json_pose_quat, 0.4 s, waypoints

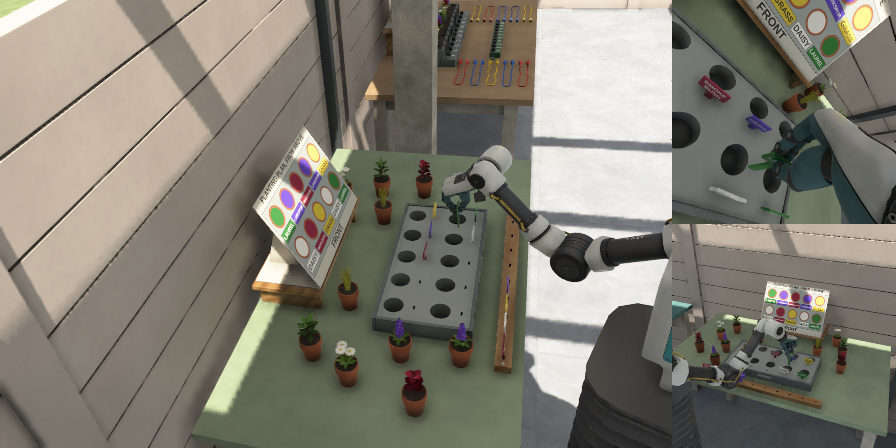R 647 -293 110, 4 -26 -97, 97 23 -2, 0, tips 15 38 124, 25 51 126, 6 53 125, -10 42 56, -22 42 51. Base. Camera 49 994 1161, 50 -61 -61, -81 -57 -9
{"arm": {"position": [0.647, -0.293, 0.110], "rotation": [0.098, 0.614, 0.778, -0.088], "gripper": 0.000, "thumb": [0.015, 0.038, 0.124], "index": [0.025, 0.051, 0.126], "middle": [0.006, 0.053, 0.125], "ring": [-0.010, 0.042, 0.056], "little": [-0.022, 0.042, 0.051]}, "base": [0.000, 0.000, 0.000]}

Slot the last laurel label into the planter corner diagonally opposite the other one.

{"arm": {"position": [0.648, -0.295, 0.108], "rotation": [0.097, 0.614, 0.778, -0.087], "thumb": [0.018, 0.059, 0.116], "index": [0.021, 0.041, 0.121], "middle": [0.005, 0.043, 0.120], "ring": [-0.011, 0.043, 0.056], "little": [-0.022, 0.042, 0.050]}, "base": [-0.013, 0.021, 0.019]}
